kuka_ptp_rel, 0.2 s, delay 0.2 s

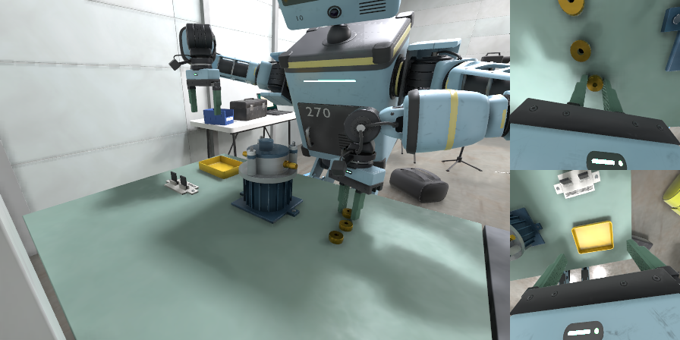R joints 141 62 -96 118 -74 97 -124, 429 -296 222, 0 0 -100, 0 -100 0, 110. L joints 110 48 -98 126 76 -81 60, 398 188 14, 1 -1 -100, -33 -94 0, 28. Torso joints 384. Base. Camera 915 335 311, -71 -61 -36, -65 76 -1

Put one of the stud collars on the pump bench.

L: PTP_REL {A1 0.27, A2 0.08, A3 0.24, A4 0.17, A5 0.38, A6 -0.27, A7 0.00}
L: GRIP(37.5)
